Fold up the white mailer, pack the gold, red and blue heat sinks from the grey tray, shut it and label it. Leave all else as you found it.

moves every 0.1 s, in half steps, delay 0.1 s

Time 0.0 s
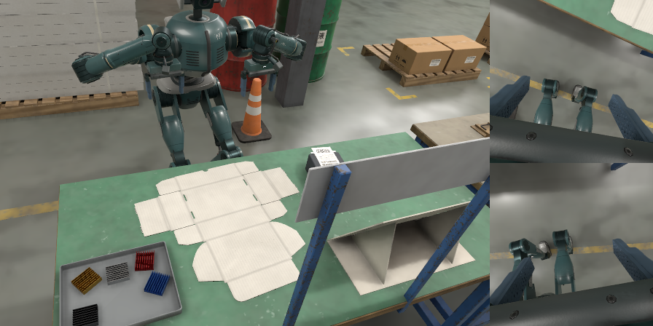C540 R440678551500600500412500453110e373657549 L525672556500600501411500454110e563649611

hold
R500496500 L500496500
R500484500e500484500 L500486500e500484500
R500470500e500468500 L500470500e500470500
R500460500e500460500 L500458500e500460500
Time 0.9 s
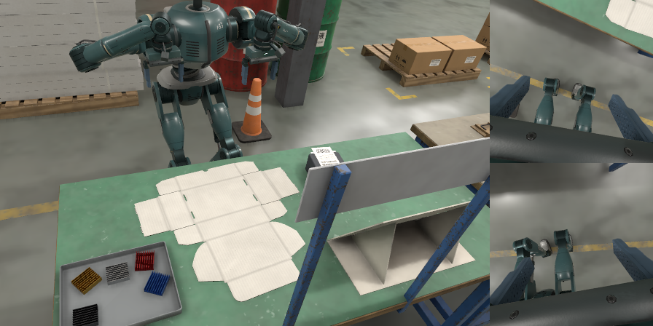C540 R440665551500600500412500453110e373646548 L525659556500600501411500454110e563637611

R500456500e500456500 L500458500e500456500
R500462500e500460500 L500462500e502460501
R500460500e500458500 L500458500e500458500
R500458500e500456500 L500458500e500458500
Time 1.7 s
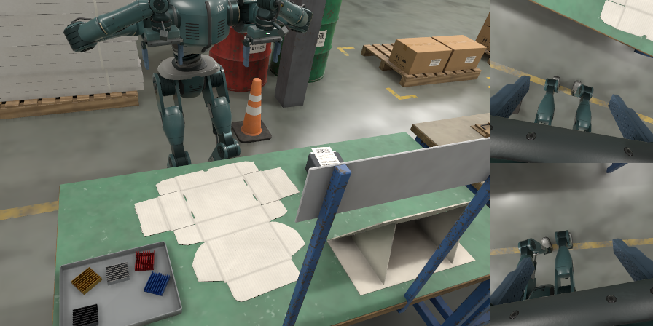C540 R440648551500600500412500453110e373628549 L525642556500600501411500454110e563619611

hold
hold
hold
hold
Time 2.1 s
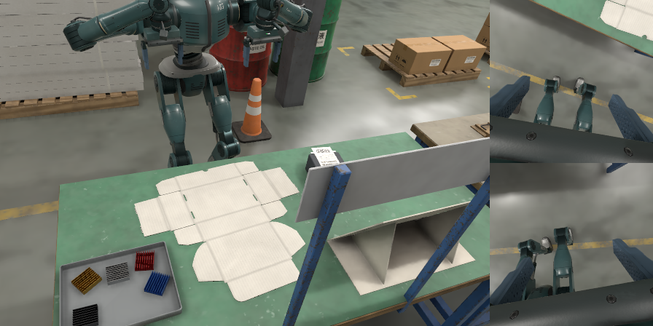C540 R440648551500600500412500453110e373627549 L525642556500600501411500454110e563619611

B503497499
B511492497
B520486494
B528480491
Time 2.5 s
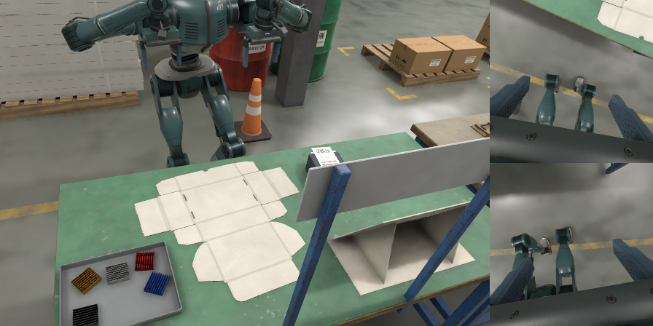C540 R439648548500600499412500453110e372627547 L524642552500600500411500454110e563619609

B534474489
B539470487
B543467486
B546466485
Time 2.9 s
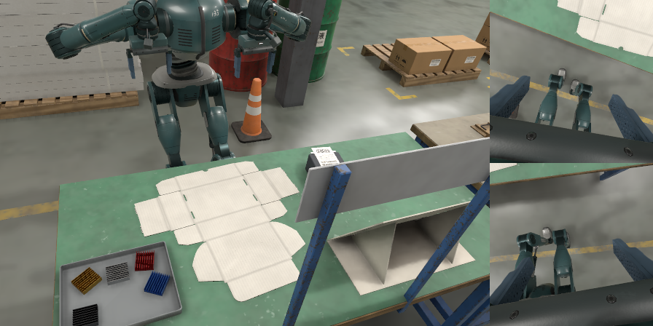C540 R432648529500600499410500457110e366627532 L517642530500600501409500458110e558619587

B546466485
B544467486
B541469487
B536473488
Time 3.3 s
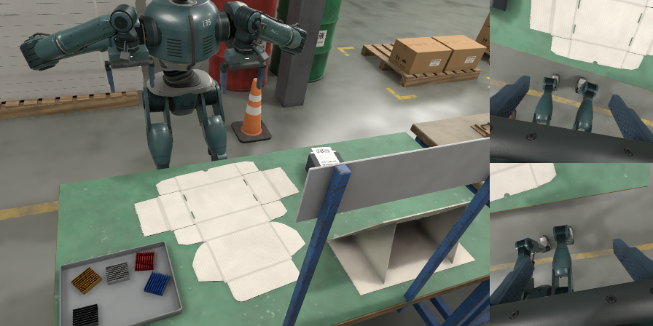C540 R422648505500600500408500461110e356627511 L507642502500600501408500462110e551619558

B530477490
B523483493
B515489495
hold
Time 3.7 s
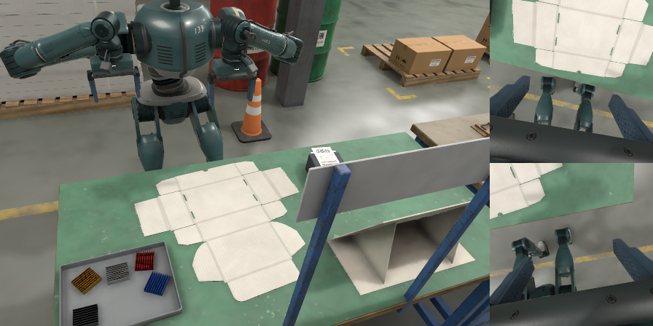C540 R415648491500600500407500463110e349627497 L500642485500600501407500464110e545619538

hold
hold
hold
hold
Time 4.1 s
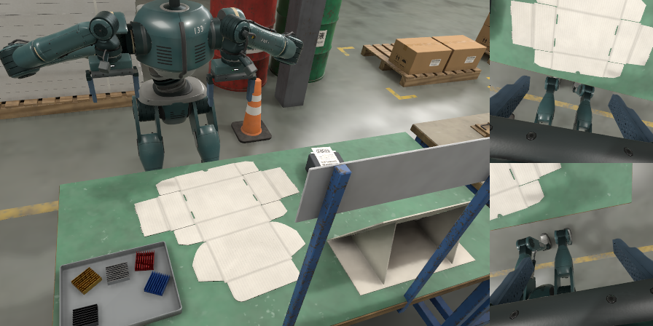C540 R415648491500600500407500463110e348627496 L500642485500600501407500464110e544619536

R500500500
hold
hold
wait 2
R504502501501500498500
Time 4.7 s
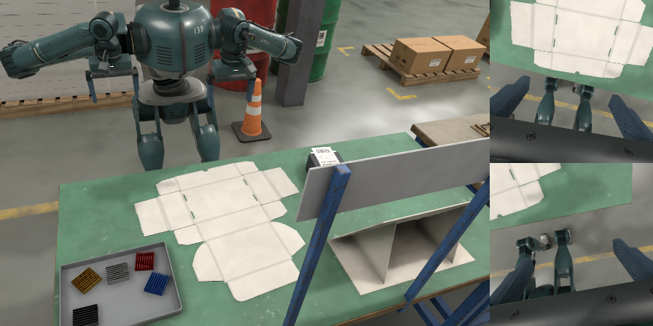C540 R415648490500600500407500463110e348627496 L500642485500600501407500464110e545619536

R511506502502500497500
R518510505505500493500
R526514508507500490500
R532516510511502488500
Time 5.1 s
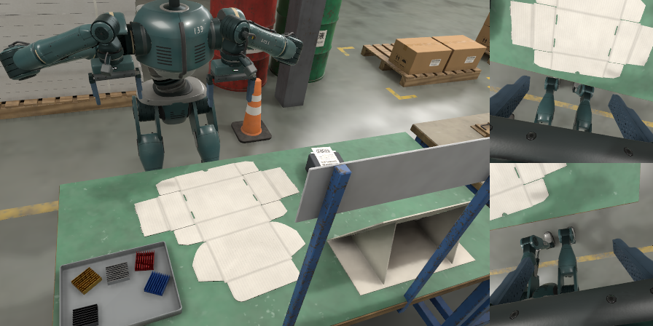C540 R418650491504600502407505464110e348628495 L500642485500600501407500464110e545619535

R540520513513502485500
R548522515516504480500
R554522520517504478500
R559522523520506477500
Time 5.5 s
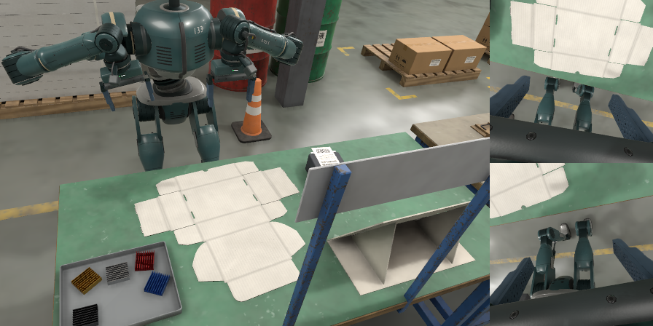C540 R429655495519597514408523468110e350632494 L500642485500600501407500464110e545619535

R564522527522508474500
R570520528527510470500
R573516531530512470500e507528497
R576512530533514469500e508528498
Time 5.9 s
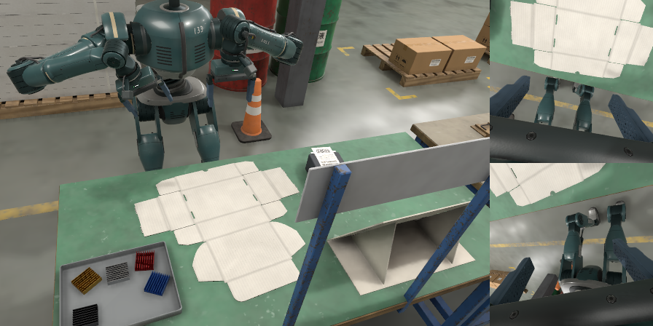C540 R444659501540586531414547482110e353639492 L500642485500600501407500464110e545619535

R579508530534518468500e507538500
R580504528540522467500e509542501
R580500525543524466500e508542503
R578494517544528467500
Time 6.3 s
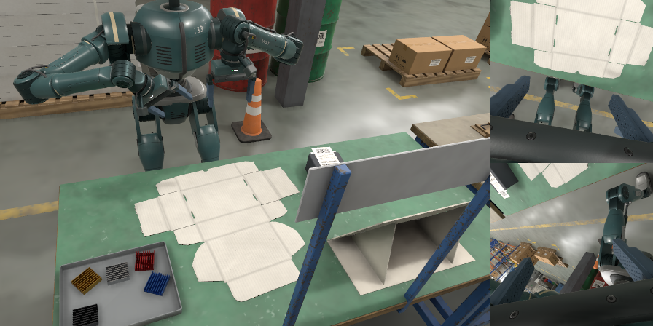C540 R462660507565561545428568512110e355647492 L500642485500600501407500464110e545619536

R574490509549530468500
R570488500553534468500
R565486486554538471500
R559484475558542472500e506546516
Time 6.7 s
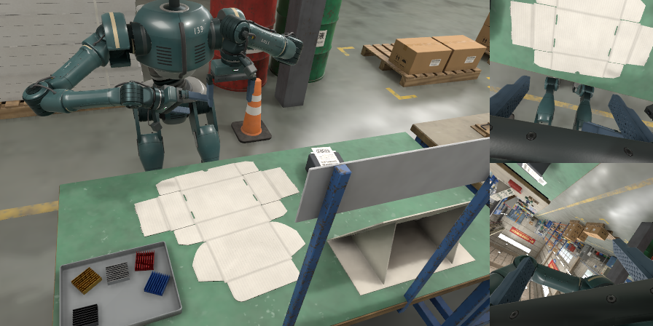C540 R476658508584530545449570549110e357656494 L500642485500600501407500464110e545619535

R551482460563544475500e506542516
R541482443569546477500e511538515
R535482424575548479500e511534512
R525486410580548482500
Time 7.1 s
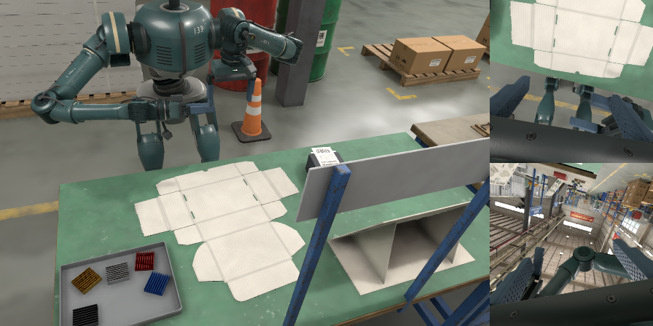C540 R487654497598496519484540590110e359665497 L500642485500600501407500464110e545619535

R518490396586548484500
R508500385595548485500
R501512385596546488500e521498487
R496526393593544491500e522494486
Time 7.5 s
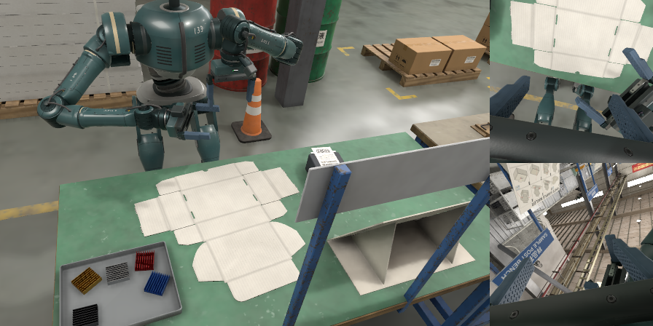C540 R490653473596486476520473594110e362669497 L500642485500600501407500464110e545619535

R491538407591542494500
R486548421587540496500
R482560437582540500500
R478568454580540504500e521480480
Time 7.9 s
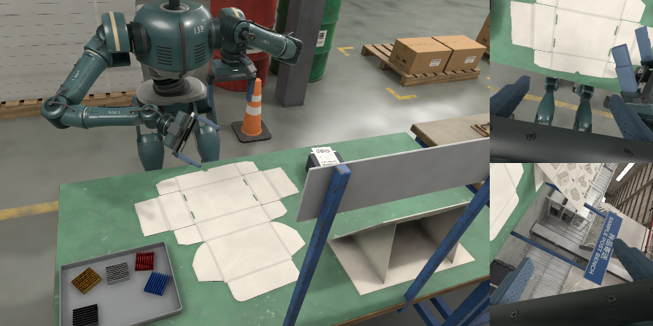C540 R488662454583511445540421546110e367667493 L500642485500600501407500464110e545619535

R475570473575536507500e521476480
R471570490571536510500e518478484
R468570505566536513500e520478485
R466564518562534516500e520478485
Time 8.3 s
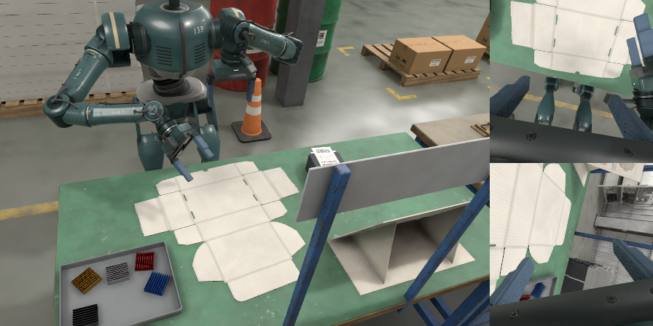C540 R481680450562553442550417477110e373661489 L500642485500600501407500464110e545619535

R464556528558530518500e516480487
R461548536554528520500e516478487
R462540542550526522500e518478488
R461532546545524523500e517480490
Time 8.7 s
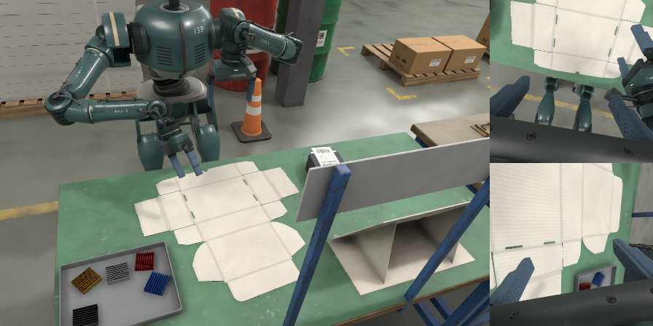C540 R473690456543579456551439439110e375658487 L500642485500600501407500464110e545619535

R461522546539520524500e516484491
R464516546535518524500e513484492
R466508542531516521500e513484492
R469504539527514521500e509486494
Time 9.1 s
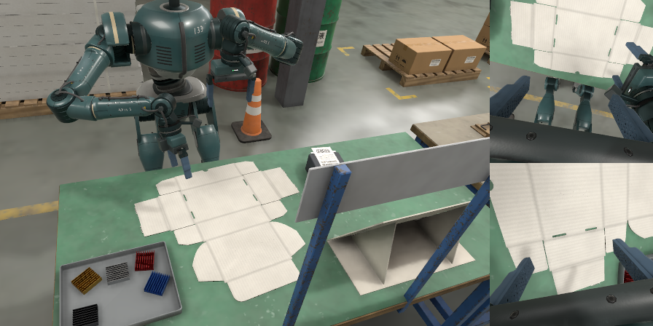C540 R465695466522595477548469418110e378654485 L500642485500600501407500464110e545619535

R471500536524512519500e508490496
R474498531519508515500e508488496
R478496526514506515500
R481496521513506513500
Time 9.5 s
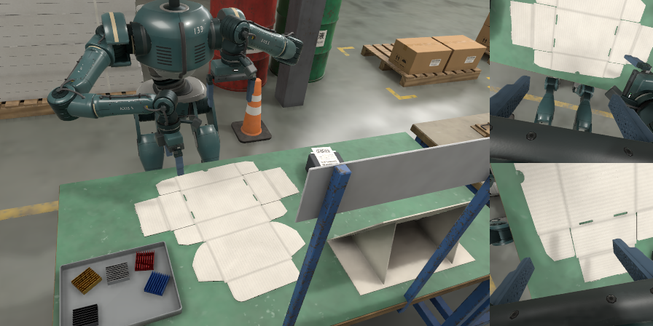C540 R458694474506600493543491410110e380651483 L500642485500600501407500464110e545619535

R487496515509504508500
R494496508505502506500
R497498505
hold
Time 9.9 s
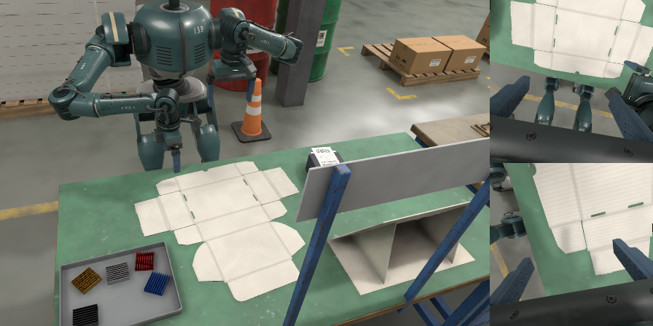C540 R456694477501600498542497409110e381650483 L500642485500600501407500464110e545619535

hold
hold
R506504499500500500492 L503512517497514493460e517496514
R513506499 L507524532495526489460e531488526
R515506503 L510530538495530487460e531490526
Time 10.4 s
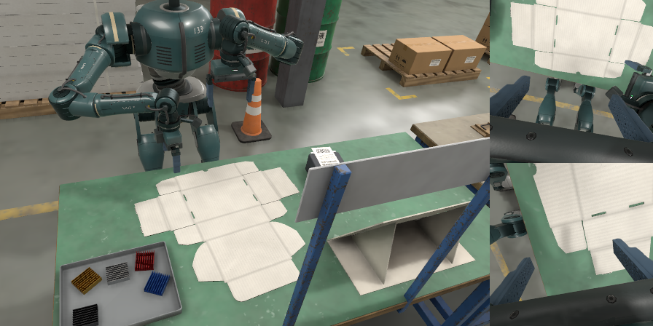C540 R457694477501600498542498409103e383651483 L500644487503600499404503471104e548617538

R513508502 L508532537495532487460e528488526
R513508502 L505534532495532487460e525486527
R513508502 L503536531495532487460e520486524
R512508503 L502538528495532487467e517484521
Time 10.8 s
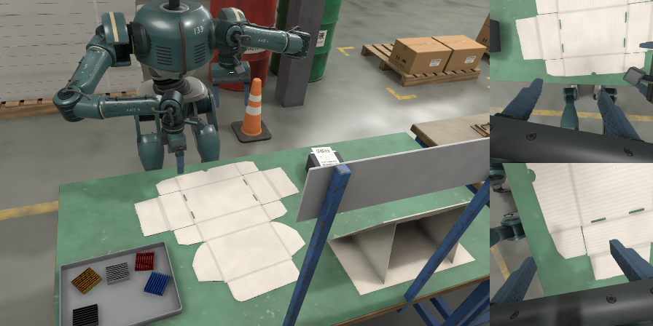C540 R459696477501600498542497409102e385652483 L502651494511599493401511492073e552615543

R512508503 L502540526495530487500e514486519
R514508505 L500542524496530488500e513498513
R512508503 L500542522496530488500
R512508503 L499544519495530487500
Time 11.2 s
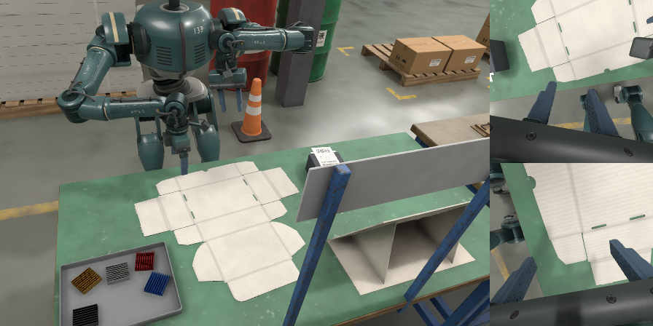C540 R462697478501600498542497409102e387652483 L502660500519597486403521515040e556613547

R514508505 L496546517496532485500
R514506505 L495546514496532485500
R512506503 L494546513495530487500
R511508505 L493548510495530487500
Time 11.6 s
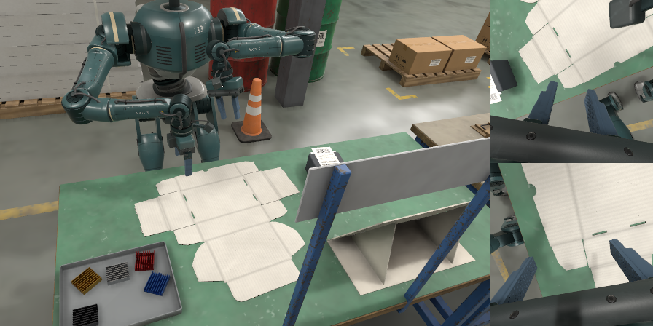C540 R465699479501600497542497409102e390653483 L501670504525594476413532537040e557617547

R511508505 L491548506495532487500
R512508503 L489548505495532487500
R514508505 L491548503495530487500
R513506506 L492548502495530487500
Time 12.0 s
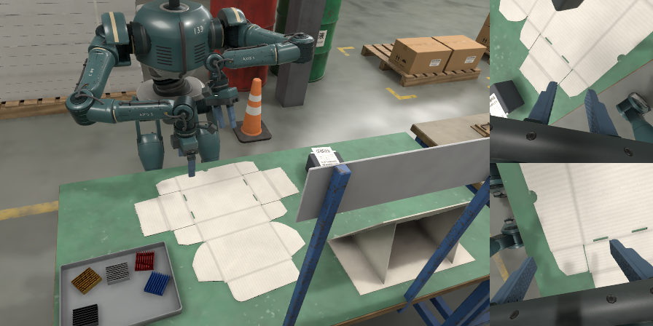C540 R468701480501600498542497409102e393654483 L500680506527590466428542555040e557621545

R511506505 L490546500495532487500e492512490
R511508505 L488546499495532487500
R513508506 L488548497495530487500
R513508506 L489548495495530487500e491530489
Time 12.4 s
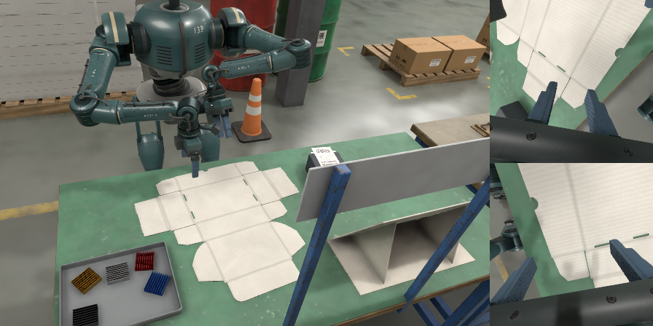C540 R470702481501600497542497409102e395655483 L497691506526586455448551568040e555625543

R511506505 L488544497496530488500e491534492
R508504503 L493526500498518492500
hold
L500500500
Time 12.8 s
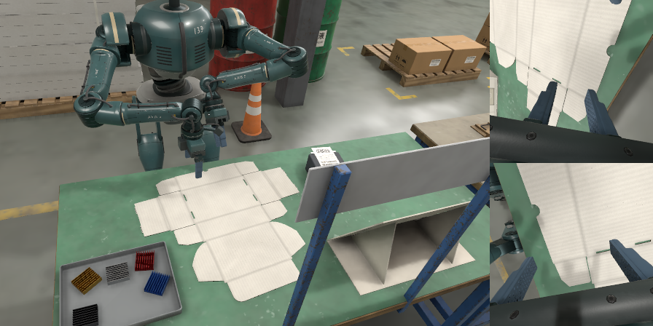C540 R473704482501600498542497409102e398656483 L495700506524582448466557575040e553631540

hold
R500506500 L500502500
R499532504502500501500 L498520506
R497560508504500501500 L495540511
R497572508506498502500 L494546513
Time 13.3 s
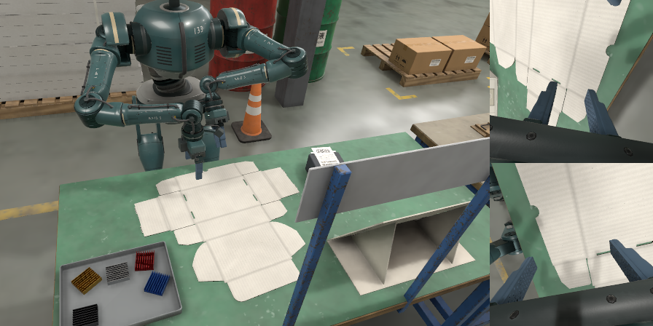C540 R473709482500600499542499409102e398659485 L495703507524582448466557575040e552634540

R497570505 L495546514
R501550503502498501500 L495546514500498500500
R499530502 L495544514
R500520500 L497528508
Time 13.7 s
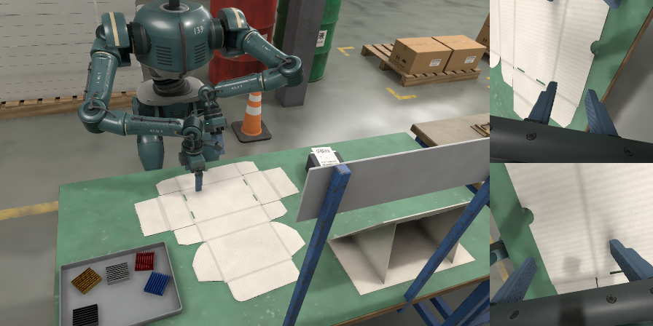C540 R473721483499600501543501410102e398664486 L494712509524582448466557575040e551640539

R500516500e500500500
R500516500
R499516502
hold
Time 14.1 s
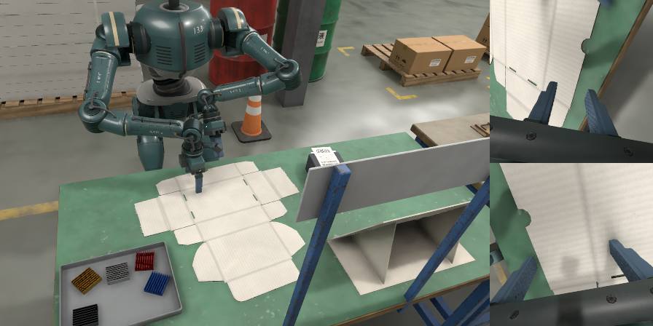C540 R473722483500600499543499410101e398664486 L493715510524582448466557574040e550643539

hold
hold
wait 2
L502502497
hold
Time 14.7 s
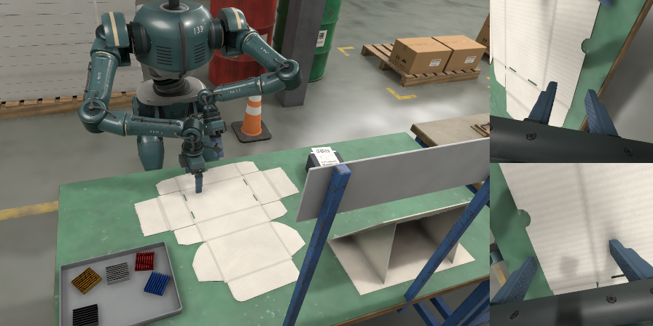C540 R473722483500600499542499409101e398664486 L493715510524582448465557574040e550643539

hold
hold
R499514502506500502496 L503504495
L506510492e498496499
L505512489
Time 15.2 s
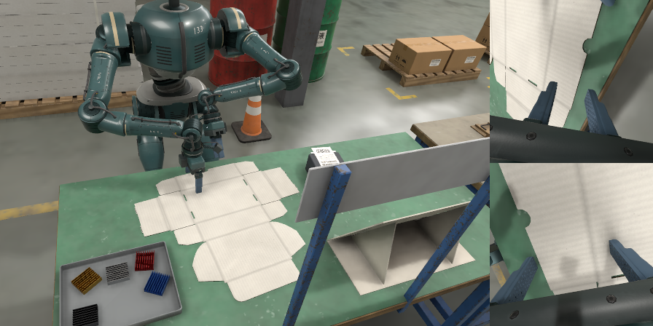C540 R473723483501600499542498409098e398664486 L494716510525582448465557574040e550643539

R497514505505500503496 L503510488
L505512489
R497512505509500504500 L507512490
R497508505517500507500 L507512490
